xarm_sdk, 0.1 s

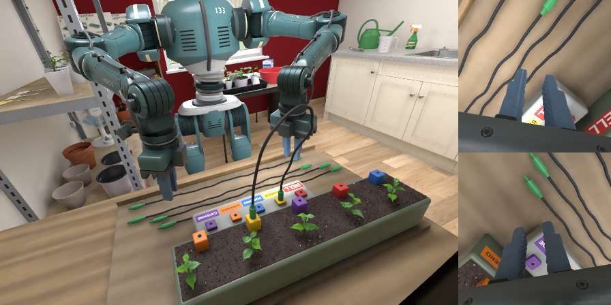R 591 -194 137, -2 -8 -100, -94 35 -1, 20. L 516 146 113, -4 7 -100, 84 54 0, 20. Base. Camera 984 -129 440, -84 17 -51, 24 97 -9
right.set_servo_cartesian([591.0, -193.6, 137.2, -179.7, -4.5, -110.5])
right.set_gripper_position(154)
left.set_servo_cartesian([515.5, 145.8, 112.8, 179.8, -4.7, 122.4])
left.set_gripper_position(153)
base.move(0.0, 0.0, 0.0)

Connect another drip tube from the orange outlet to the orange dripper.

right.set_servo_cartesian([572.6, -220.3, 119.7, -179.7, -16.0, -102.0])
left.set_servo_cartesian([504.7, 158.2, 105.7, 179.6, -16.5, 114.3])
base.move(0.2, 0.0, 0.0)
